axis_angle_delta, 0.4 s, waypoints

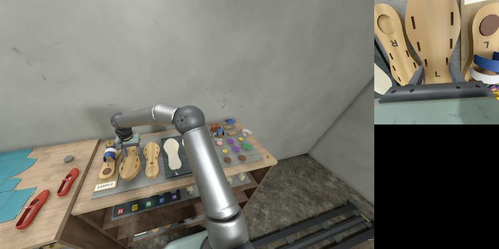R 547 317 66, 1 0 -100, 7 100 0, 60. Base. Camera 17 129 623, 77 -19 -60, -24 -97 0

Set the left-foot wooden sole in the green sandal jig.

position: -0.7 -3.8 1.7; rotation: 0.00 0.01 -1.00 29.6; gripper: 4.6
